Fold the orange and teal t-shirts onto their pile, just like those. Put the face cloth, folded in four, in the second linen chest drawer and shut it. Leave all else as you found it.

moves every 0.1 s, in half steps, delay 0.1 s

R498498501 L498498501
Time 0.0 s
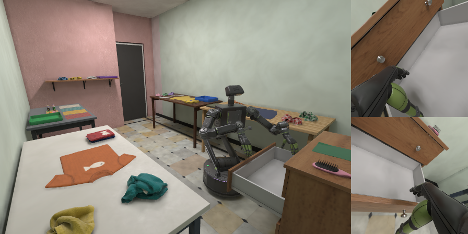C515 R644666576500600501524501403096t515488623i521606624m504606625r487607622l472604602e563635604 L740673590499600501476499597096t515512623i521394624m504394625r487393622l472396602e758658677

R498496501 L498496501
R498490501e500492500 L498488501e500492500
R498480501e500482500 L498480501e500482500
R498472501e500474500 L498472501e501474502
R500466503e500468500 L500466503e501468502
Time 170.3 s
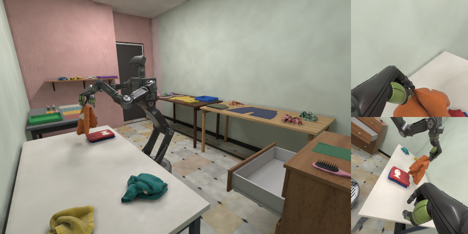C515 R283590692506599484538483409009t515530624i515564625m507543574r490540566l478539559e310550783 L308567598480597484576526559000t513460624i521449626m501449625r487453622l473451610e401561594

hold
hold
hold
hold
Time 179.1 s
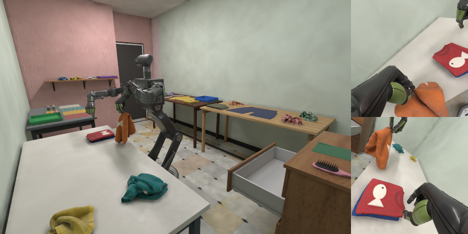C515 R311600627505599484530483406009t515530624i515564625m507543574r490540566l478539559e327558726 L392579582504600503579495561000t513460624i521449626m501449625r487453622l473451610e455542535

L494506495502500499500
L487514489503500498500
L484520485502500496500
L483520483502500496500
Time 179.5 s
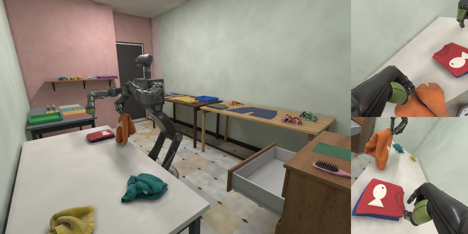C515 R311600627505599484530483406009t515530624i515564625m507543574r490540566l478539559e327558726 L390580581505600504579494561000t513460624i521449626m501449625r487453622l473451610e455543535

L480520483503500498500
L479522481503500498500
L477524479502500496500
L475526479504500495500
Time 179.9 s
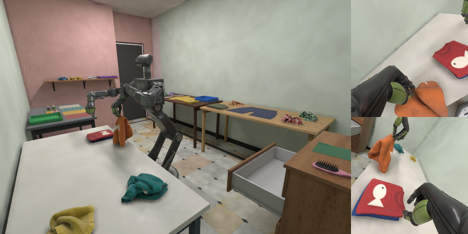C515 R311600627505599484530483406009t515530624i515564625m507543574r490540566l478539559e327558726 L386585577508600506579490561000t513460624i521449626m501449625r487453622l473451610e456546535

L473528480
L472528478503500498500
L472530478503500498500
L473530477
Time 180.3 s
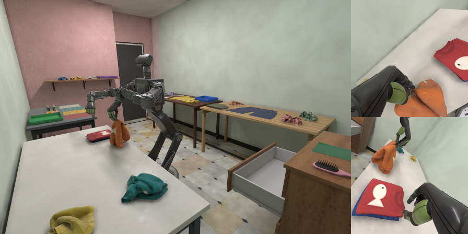C515 R311600627505599484530483406009t515530624i515564625m507543574r490540566l478539559e327558726 L379592572511599509578486560000t513460624i521449626m501449625r487453622l473451610e454549536

L472530476502500499500e486504505
L470532475e486506505
L468532474502500499500
L470536475
